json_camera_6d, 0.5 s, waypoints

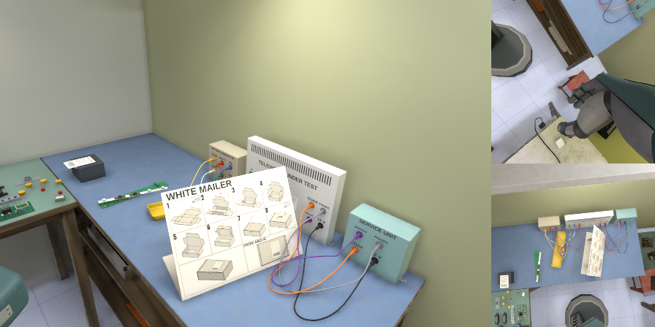R -112 327 149, -34 93 -13, 42 28 87, 42, tips 15 18 124, 21 75 125, 4 75 125. Base. Camera 720, 5 -90 -43
{"arm": {"position": [-0.112, 0.327, 0.149], "rotation": [-0.843, -0.237, 0.482, 0.417, 0.277, 0.866], "gripper": 0.042, "thumb": [0.015, 0.018, 0.124], "index": [0.021, 0.075, 0.125], "middle": [0.004, 0.075, 0.125]}, "base": [0.000, 0.000, 0.000]}

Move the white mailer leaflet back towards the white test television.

{"arm": {"position": [-0.111, 0.327, 0.150], "rotation": [-0.843, -0.237, 0.482, 0.417, 0.276, 0.866], "gripper": 0.041, "thumb": [0.015, 0.018, 0.124], "index": [0.021, 0.075, 0.125], "middle": [0.004, 0.076, 0.125]}, "base": [0.072, 0.011, 0.301]}
